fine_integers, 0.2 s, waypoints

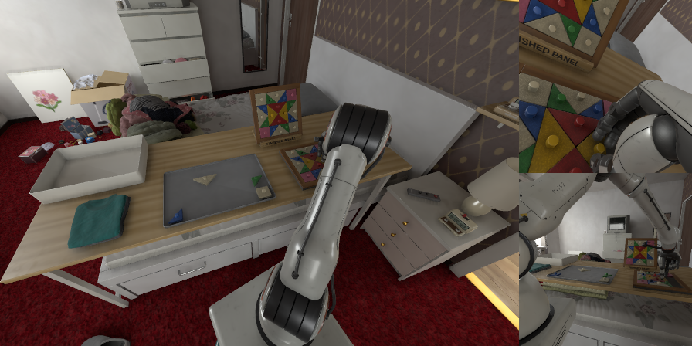R 518 -565 46, 5 -2 -100, 82 -57 5, 18, tips 21 45 176, 34 84 179, 9 85 178, -14 59 86, -31 57 77. Base. Camera 11 113 728, 60 -35 -72, -50 -86 0
51821,-56524,4563,27484,14361,564,1793,2064,4486,17648,3408,8364,17870,921,8453,17794,-1442,5878,8589,-3091,5690,7746,0,0,0

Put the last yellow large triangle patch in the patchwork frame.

51812,-56549,4608,27414,14522,383,1740,2080,4745,17662,3407,8557,17869,919,8465,17792,-1442,5878,8889,-2991,5490,8045,-38,18,0
